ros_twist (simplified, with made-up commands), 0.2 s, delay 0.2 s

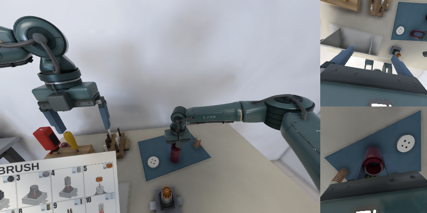R 465 -144 75, 1 1 -100, 0 100 1, 50. L 384 162 331, 0 0 -100, 0 -100 0, 110. Base. Head -9 29. Camera 119 -14 529, 86 -13 -49, -15 -99 0

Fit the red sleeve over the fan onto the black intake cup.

right_twist: {linear: {x: -0.044, y: 0.017, z: 0.115}, angular: {x: -0.01, y: 0.00, z: 0.22}}
right_gripper: {position: 0.041}
left_twist: {linear: {x: 0.000, y: 0.000, z: 0.000}, angular: {x: 0.00, y: 0.00, z: 0.00}}
left_gripper: {position: 0.110}
cmd_vel: {linear: {x: 0.000, y: 0.000}, angular: {z: 0.00}}
head: {pan: 0.00, tilt: 0.00}
